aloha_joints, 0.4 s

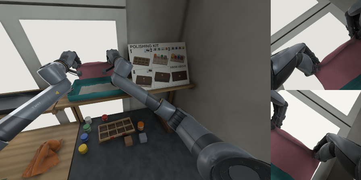R joints 52 36 -29 90 -7 -47 56, 787 -165 533, 82 1 -58, 58 0 82, 0, tips 16 39 124, 24 52 125, 6 53 125, -13 48 121. L joints 70 35 -51 74 1 -29 69, 818 14 535, 77 -27 -58, -54 19 -82, 0, tips 17 -31 123, 23 -46 123, 6 -45 124, -13 -48 121. Torso joints 724. Base. Head -25 32. Camera 131 -38 721, 77 -36 -53, -42 -91 0
[1.228, 0.614, -0.894, 1.284, 0.013, -0.501, 1.208, 0.00, 0.017, -0.031, 0.123, 0.023, -0.046, 0.123, 0.006, -0.045, 0.124, -0.013, -0.048, 0.121, 0.911, 0.632, -0.503, 1.567, -0.119, -0.820, 0.974, 0.00, 0.016, 0.039, 0.124, 0.024, 0.052, 0.125, 0.006, 0.053, 0.125, -0.013, 0.048, 0.121, 0.724, 0.000, 0.000, 0.000, -0.438, 0.559]

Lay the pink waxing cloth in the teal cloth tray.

[1.240, 0.501, -0.868, 1.074, -0.088, -0.381, 1.238, 0.00, 0.020, -0.054, 0.114, 0.022, -0.033, 0.117, 0.006, -0.040, 0.121, -0.013, -0.048, 0.121, 0.926, 0.587, -0.505, 1.419, -0.192, -0.696, 1.012, 0.00, 0.021, 0.069, 0.111, 0.022, 0.034, 0.117, 0.006, 0.044, 0.121, -0.012, 0.049, 0.121, 0.724, 0.000, 0.000, 0.000, -0.438, 0.559]
